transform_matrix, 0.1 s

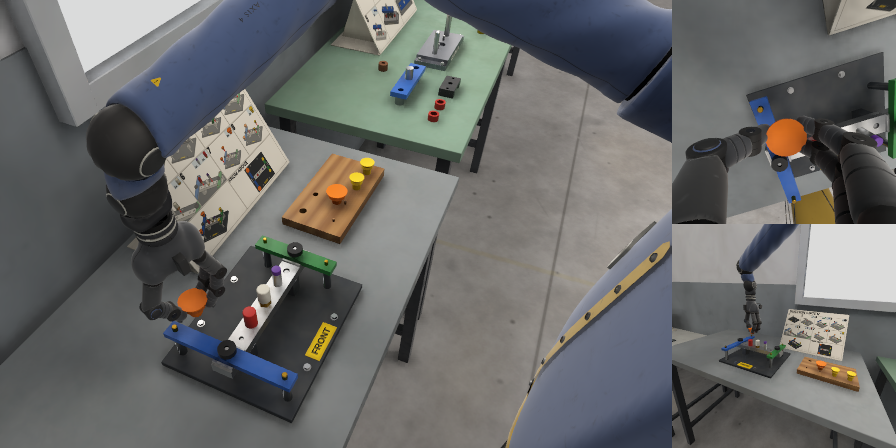R 695 201 145, -4 -7 -100, -12 -99 7, 28, tips 0 -26 176, 15 24 177, -15 25 178. Base. Camera 180 466 856, 43 -56 -71, -79 -61 0
matrix: 0.993 -0.115 -0.036 0.695 -0.117 -0.991 -0.068 0.201 -0.028 0.072 -0.997 0.145; gripper: 0.028; thumb: 0.000 -0.026 0.176; index: 0.015 0.024 0.177; middle: -0.015 0.025 0.178
base: 0.000 0.000 0.000

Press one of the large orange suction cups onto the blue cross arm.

matrix: 0.993 -0.115 -0.036 0.698 -0.117 -0.991 -0.069 0.205 -0.028 0.072 -0.997 0.144; gripper: 0.013; thumb: 0.000 -0.004 0.167; index: 0.015 0.006 0.171; middle: -0.015 0.005 0.171
